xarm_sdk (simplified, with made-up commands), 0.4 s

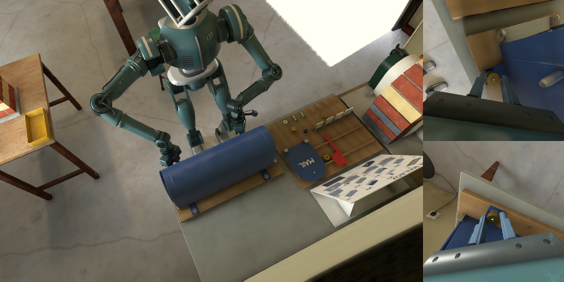R 452 -318 795, 30 0 -96, -59 79 -18, 29. L 450 72 795, 39 6 -92, 81 -50 31, 33. Base. Camera 1047 -270 2023, -47 13 -87, 41 91 -9
right.set_servo_cartesian([451.5, -317.9, 795.1, -169.3, 13.6, -140.9])
right.set_gripper_position(221)
left.set_servo_cartesian([450.1, 72.1, 795.2, 161.3, -13.9, 63.2])
left.set_gripper_position(258)
base.move(0.0, 0.0, 0.0)

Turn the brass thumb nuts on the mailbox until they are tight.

right.set_servo_cartesian([450.9, -318.3, 794.5, -179.8, 17.4, -178.8])
right.set_gripper_position(185)
left.set_servo_cartesian([449.0, 71.6, 794.5, 173.3, -22.3, 25.3])
left.set_gripper_position(185)
base.move(0.1, 0.2, 0.0)
